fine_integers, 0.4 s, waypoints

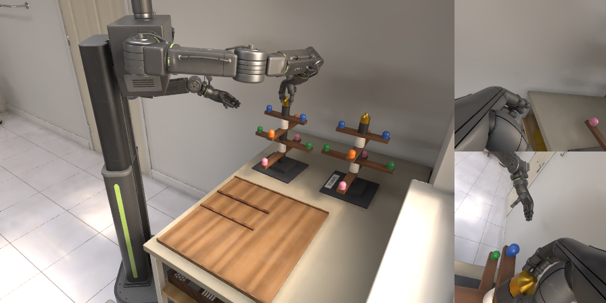R 563 11 306, 0 -1 -100, -36 93 -1, 27, tips 12 19 105, 20 59 105, 5 58 105, -8 33 55, -18 33 50. L 370 260 200, 61 -61 -51, -63 -76 16, 81, tips 13 10 103, 18 -89 104, 3 -90 105, -11 -90 102, -24 -88 86. Base. Camera 257 -1151 742, 5 87 -49, 100 -6 -1
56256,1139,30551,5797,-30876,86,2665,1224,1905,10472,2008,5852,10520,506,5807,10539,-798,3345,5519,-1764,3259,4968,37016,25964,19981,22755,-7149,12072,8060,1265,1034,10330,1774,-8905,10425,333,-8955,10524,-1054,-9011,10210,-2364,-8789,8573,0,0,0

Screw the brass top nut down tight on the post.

56379,1224,30501,-5446,-31012,206,826,1421,4073,9849,1816,4670,10221,507,4814,10201,-795,3382,5127,-1720,3261,4726,37023,25970,19996,22747,-7139,12075,8060,1265,1034,10330,1774,-8905,10425,333,-8954,10525,-1054,-9011,10210,-2365,-8789,8573,3,1,-1
